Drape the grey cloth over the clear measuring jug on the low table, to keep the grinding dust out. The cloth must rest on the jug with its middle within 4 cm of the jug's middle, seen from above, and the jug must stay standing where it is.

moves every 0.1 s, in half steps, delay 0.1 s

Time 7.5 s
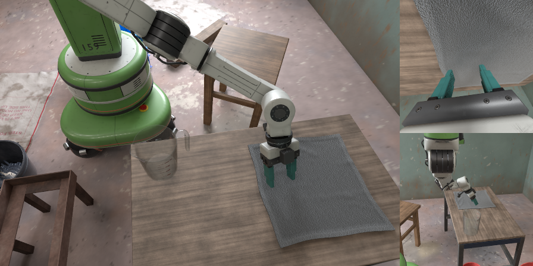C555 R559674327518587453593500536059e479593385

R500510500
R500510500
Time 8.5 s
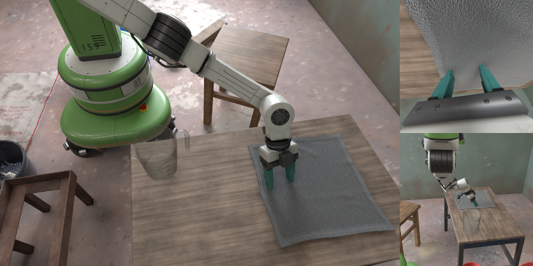C555 R559678327518587453593500536059e479592382

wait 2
R498504500
R498506500500500500490
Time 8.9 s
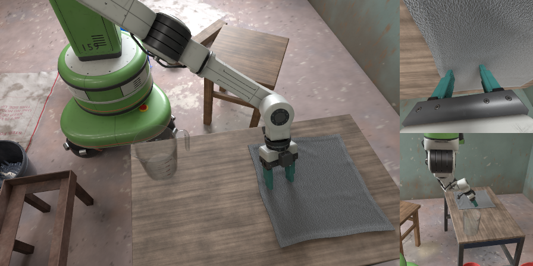C555 R559678327518587453593500536059e479592382

R498506500500500500490
R498504500500500500490
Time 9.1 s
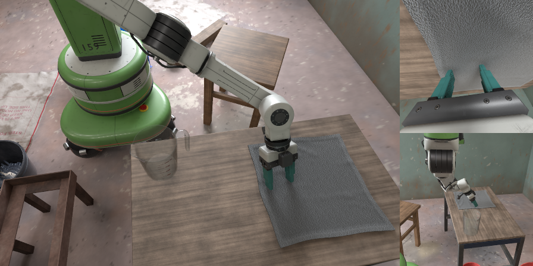C555 R559678327518586453593500536059e479592381

hold
R498504502500500500490
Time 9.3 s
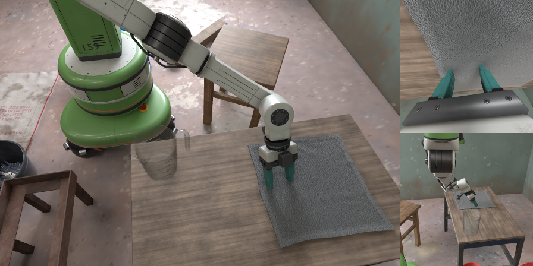C555 R559678327518586453593500536049e479592381

R498504502500500500490
R498504502500500500490
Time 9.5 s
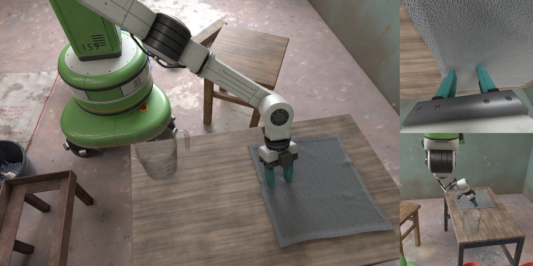C555 R559678327518586453593500536040e479592382

R498504500500500500490
R498504500502500500490
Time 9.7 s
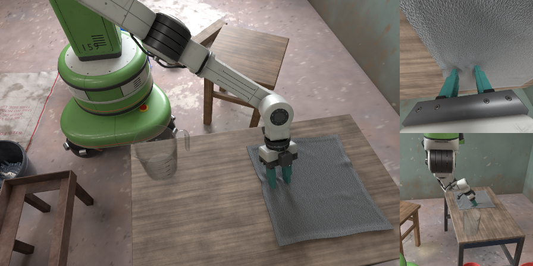C555 R559678327518586453593500536030e479592382

R498504500502500500490
R498504500500500502490
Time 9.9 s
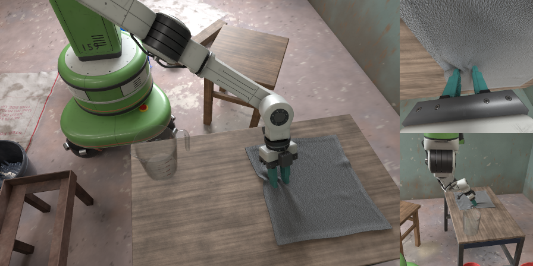C555 R559678327518587453593500536021e479592382

R498504500500500502490
R498504500500500500490
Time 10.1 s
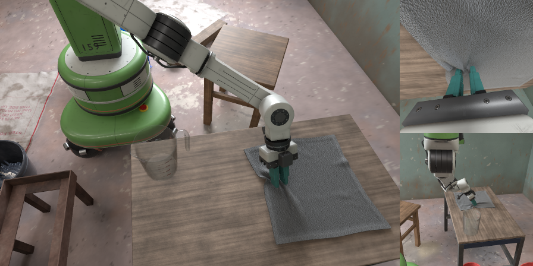C555 R560678327518586453593500536012e479591381

R498504500500500500494
R498506502500500500495
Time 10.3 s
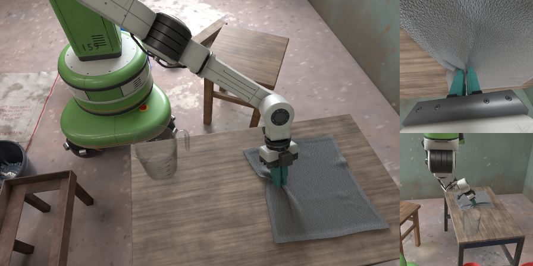C555 R560678327518586453594500535007e479592381

hold
hold
hold
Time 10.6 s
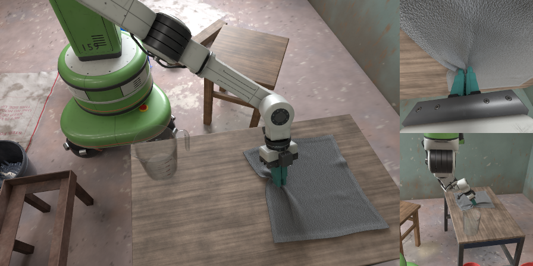C555 R560678327518586453594500535007e479592381

R496486499
R496464499502500500500
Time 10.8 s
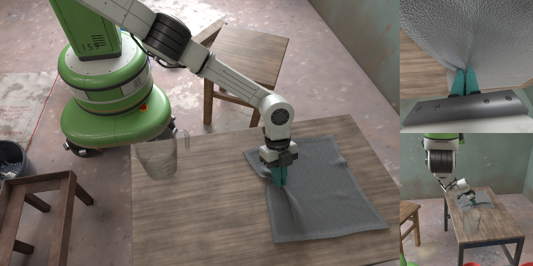C555 R559677327518586453594500535007e479592383

R492434501508504501500
R481414503514508502500
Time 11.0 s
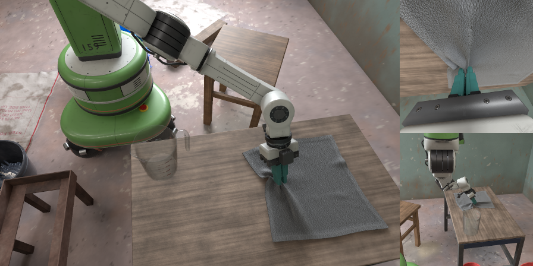C555 R559671327517588455594499534007e479593389

R466402506517512505500
R454402510517512505500
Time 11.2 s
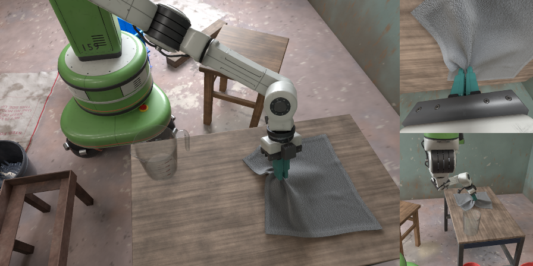C555 R555661327514590460595499531007e479591396

R443404512517512505500
R435408513519512506500
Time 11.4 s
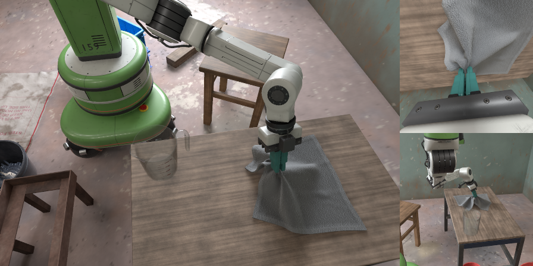C555 R550651329512593465596498527007e479589402

R433410512519514506500
R433412512517514505500e507478532
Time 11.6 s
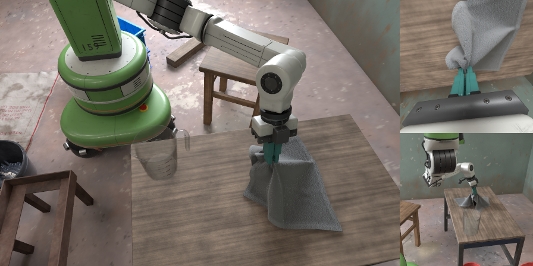C555 R543642330509595471597498522007e480586407

R433410512517512505500e504484521
R433408512517512505500e510478514
